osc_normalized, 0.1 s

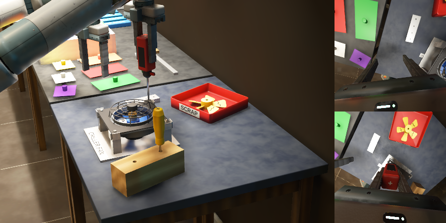R 611 79 228, 0 0 -100, 47 -88 0, 42. L 495 301 128, 0 -1 -100, 45 -89 1, 92. Base. Camera 135 -1433 777, 30 85 -42, 94 -35 -3

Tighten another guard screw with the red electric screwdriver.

[-0.002, 0.000, 0.031, 0.003, -0.002, 0.040, 0.51, 0.000, 0.000, 0.000, 0.000, 0.000, 0.000, -0.44, 0.000, 0.000, 0.000]
